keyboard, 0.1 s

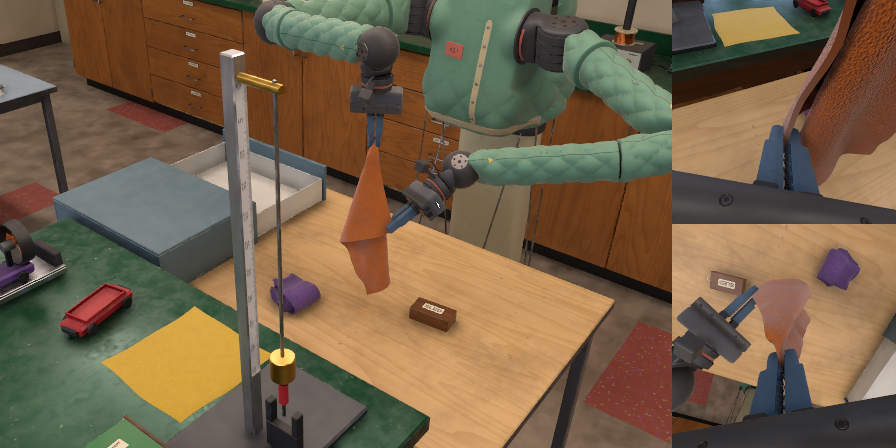R 96 648 1461, 0 100 0, -100 0 9, 4. L 138 834 1403, -77 52 -36, -33 16 93, 4. Base. Camera 1065, 1 51 86, 100 -2 0

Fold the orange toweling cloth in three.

R> x4 L> z3
